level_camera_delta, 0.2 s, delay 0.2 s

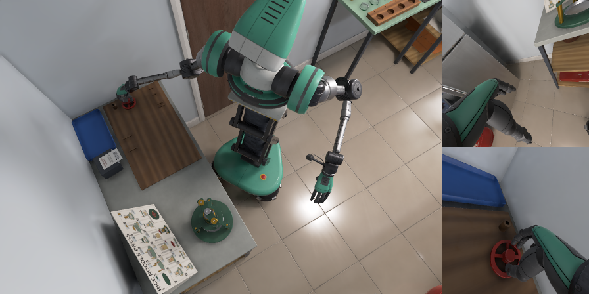R -659 1564 983, 0 100 1, -96 -1 27, 44, tips 15 18 124, 24 76 125, 6 76 125, -10 40 66, -21 39 60. L 391 1488 387, 0 100 2, 33 -1 94, 96, tips 15 12 123, 21 -101 126, 4 -106 126, -13 -107 122, -28 -104 102. Base. Camera 1609, -5 92 39, 100 5 0

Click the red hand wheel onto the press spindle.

R500513499500500500484t501508499i499495500m500495500r500500499l500500500 L500500500t500500500i500496499m500500500l500500500
